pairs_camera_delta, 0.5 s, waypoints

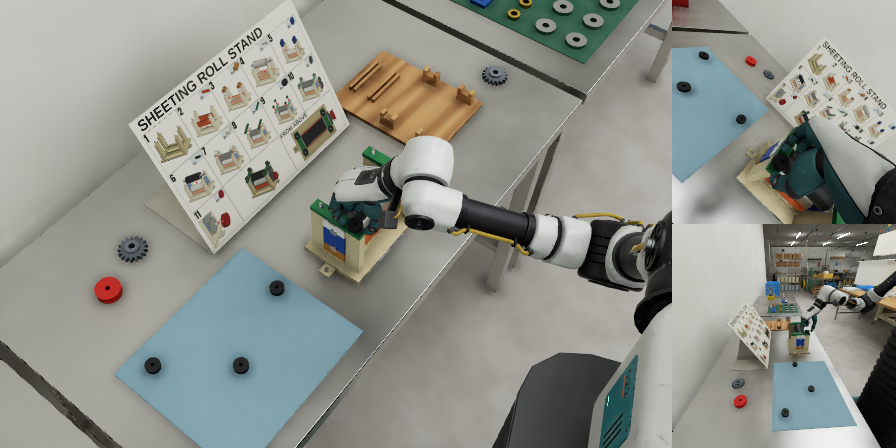R 32 0 1318, -1 58 81, -91 -35 24, 20, tips 14 22 124, 15 71 125, 7 43 72, -10 41 62, -22 40 57. Base. Camera 1233, 0 -57 -82

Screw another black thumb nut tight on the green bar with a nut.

position x=+0 y=-13 z=-18 rotation rx=+0.0 ry=+0.7 rz=+0.2 grip=-1 thumb thumb_x=+0 thumb_y=+0 thumb_z=+0 index index_x=+0 index_y=+0 index_z=+0 middle middle_x=+0 middle_y=+1 middle_z=+1 ring ring_x=+0 ring_y=+0 ring_z=+4 little little_x=+0 little_y=+0 little_z=+2 | base forward=+0 left=+0 turn_left=+0.0
